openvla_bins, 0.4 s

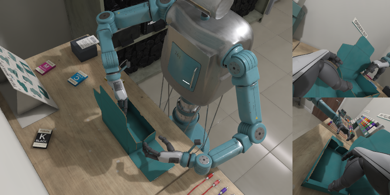R -115 36 1324, -5 65 76, 35 72 -59, 58, tips 15 -3 125, 15 97 126, 6 43 73. L 30 188 1215, -58 -53 61, 81 -32 50, 66, tips 15 -7 125, 21 -87 125, 4 -88 125. Base. Camera 1169, 5 -63 -77

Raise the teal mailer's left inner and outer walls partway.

138 139 123 131 136 140 166 128 128 128 128 128 128 128 128 129 140 144 119 76 146 157 176 128 128 128 128 128 128 128 128 128 128 128 128
